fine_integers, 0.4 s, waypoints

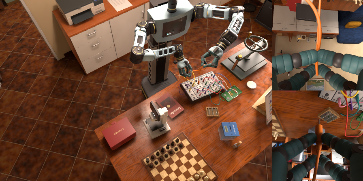R 450 -42 1055, 63 18 -75, -33 94 -5, 4, tips 19 -8 131, 19 12 130, -19 5 130, -19 -5 130. L 571 -42 1302, 28 -82 -50, 94 33 0, 0, tips 19 5 109, 19 -6 108, -19 -7 129, -19 6 129. Base. Camera 1140 -649 2265, -51 14 -85, 37 93 -6
45023,-4239,105468,-4330,23828,943,428,1877,-816,13063,1857,1232,13038,-1857,520,12969,-1857,-518,12977,57102,-4154,130168,12666,17824,-7305,0,1857,504,10869,1857,-567,10775,-1857,-684,12920,-1857,626,12929,0,0,0

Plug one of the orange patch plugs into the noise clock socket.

44951,-4185,105510,-4326,23813,938,0,1868,569,12416,1857,-1185,11710,-1857,-1477,11770,-1857,1463,11823,57004,-4094,130225,12665,17805,-7301,0,1857,-781,9747,1857,1245,8883,-1857,-319,12768,-1857,289,12796,18,38,4
